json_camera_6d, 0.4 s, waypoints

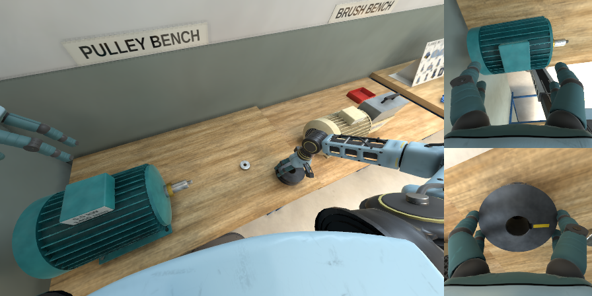R 333 105 710, 0 57 82, -99 8 -6, 112, tips 19 -67 130, 19 67 130, -19 68 130, -19 -68 130. L -374 15 287, 0 57 82, 97 -20 14, 112, tips 19 66 131, 19 -66 131, -19 -66 131, -19 66 131. Base. Head -14 55. Camera 1523, 0 -57 -82
{"right": {"position": [0.333, 0.105, 0.710], "rotation": [0.103, 0.814, -0.572, -0.995, 0.083, -0.061], "gripper": 0.112, "thumb": [0.019, -0.067, 0.130], "index": [0.019, 0.067, 0.130], "middle": [-0.019, 0.068, 0.130], "ring": [-0.019, -0.068, 0.130]}, "left": {"position": [-0.374, 0.015, 0.287], "rotation": [-0.248, -0.793, 0.556, 0.969, -0.204, 0.142], "gripper": 0.112, "thumb": [0.019, 0.066, 0.131], "index": [0.019, -0.066, 0.131], "middle": [-0.019, -0.066, 0.131], "ring": [-0.019, 0.066, 0.131]}, "base": [0.000, 0.000, 0.000], "head": [-0.250, 0.960]}

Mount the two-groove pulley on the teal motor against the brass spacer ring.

{"right": {"position": [0.332, 0.105, 0.710], "rotation": [0.104, 0.815, -0.569, -0.995, 0.089, -0.055], "gripper": 0.100, "thumb": [0.019, -0.046, 0.135], "index": [0.019, 0.035, 0.136], "middle": [-0.019, 0.034, 0.136], "ring": [-0.019, -0.033, 0.137]}, "left": {"position": [-0.375, 0.015, 0.287], "rotation": [-0.248, -0.794, 0.555, 0.969, -0.204, 0.141], "gripper": 0.112, "thumb": [0.019, 0.066, 0.131], "index": [0.019, -0.066, 0.131], "middle": [-0.019, -0.066, 0.131], "ring": [-0.019, 0.066, 0.131]}, "base": [0.000, 0.000, 0.000], "head": [-0.249, 0.960]}
